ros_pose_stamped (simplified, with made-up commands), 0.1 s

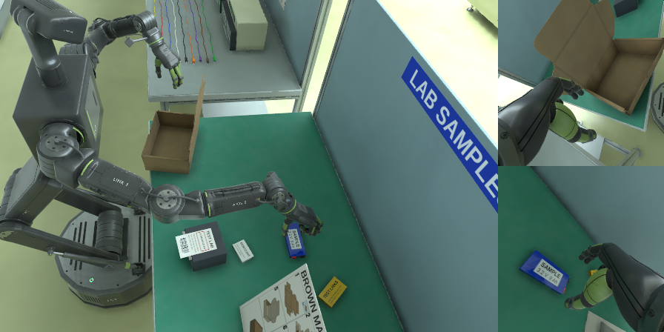R 715 -398 102, 0 -25 -97, 100 -2 1, 81, tips 15 -1 125, 24 95 125, 6 95 125, -10 40 66, -21 39 59. L 333 268 202, 0 1 -100, -72 70 1, 73, tips 15 -3 124, 24 -91 126, 6 -91 125, -10 -40 66, -22 -39 59. Base. Camera 357 -924 1117, 18 61 -77, 98 -17 10
right_pose: {position: {x: 0.7151, y: -0.3977, z: 0.1017}, orientation: {x: 0.709, y: 0.694, z: -0.087, w: 0.091}}
right_gripper: {position: 0.0815}
right_thumb: {thumb_x: 0.0148, thumb_y: -0.0015, thumb_z: 0.1247}
right_index: {index_x: 0.0237, index_y: 0.0950, index_z: 0.1254}
right_middle: {middle_x: 0.0064, middle_y: 0.0950, middle_z: 0.1252}
right_ring: {ring_x: -0.0101, ring_y: 0.0402, ring_z: 0.0661}
right_little: {little_x: -0.0214, little_y: 0.0389, little_z: 0.0594}
left_pose: {position: {x: 0.3327, y: 0.2683, z: 0.2020}, orientation: {x: -0.390, y: 0.921, z: 0.003, w: 0.000}}
left_gripper: {position: 0.0729}
left_thumb: {thumb_x: 0.0151, thumb_y: -0.0029, thumb_z: 0.1245}
left_index: {index_x: 0.0237, index_y: -0.0909, index_z: 0.1258}
left_middle: {middle_x: 0.0062, middle_y: -0.0907, middle_z: 0.1251}
left_ring: {ring_x: -0.0099, ring_y: -0.0403, ring_z: 0.0661}
left_little: {little_x: -0.0217, little_y: -0.0390, little_z: 0.0592}
base: {forward: 0.0000, left: 0.0000, turn_left: 0.000}

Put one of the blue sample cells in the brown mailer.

right_pose: {position: {x: 0.7193, y: -0.3788, z: 0.0673}, orientation: {x: 0.709, y: 0.694, z: -0.087, w: 0.091}}
right_gripper: {position: 0.0737}
right_thumb: {thumb_x: 0.0153, thumb_y: 0.0068, thumb_z: 0.1252}
right_index: {index_x: 0.0237, index_y: 0.0899, index_z: 0.1260}
right_middle: {middle_x: 0.0063, middle_y: 0.0904, middle_z: 0.1252}
right_ring: {ring_x: -0.0101, ring_y: 0.0402, ring_z: 0.0646}
right_little: {little_x: -0.0212, little_y: 0.0393, little_z: 0.0584}
left_pose: {position: {x: 0.3327, y: 0.2684, z: 0.2021}, orientation: {x: -0.390, y: 0.921, z: 0.004, w: 0.000}}
left_gripper: {position: 0.0727}
left_thumb: {thumb_x: 0.0151, thumb_y: -0.0030, thumb_z: 0.1245}
left_index: {index_x: 0.0237, index_y: -0.0911, index_z: 0.1258}
left_middle: {middle_x: 0.0062, middle_y: -0.0909, middle_z: 0.1252}
left_ring: {ring_x: -0.0099, ring_y: -0.0403, ring_z: 0.0663}
left_little: {little_x: -0.0210, little_y: -0.0390, little_z: 0.0587}
base: {forward: 0.0001, left: 0.0000, turn_left: 0.000}
